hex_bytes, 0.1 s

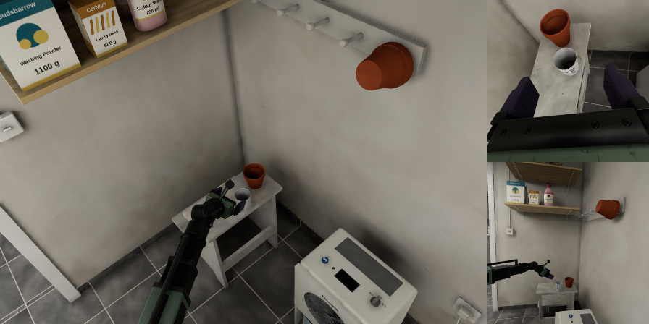R -156 1193 900, 41 55 73, 83 10 -54, 94. Base. Camera 1878, -7 74 67, 100 9 0

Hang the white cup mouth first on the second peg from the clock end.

79080E84780080080000A800800800
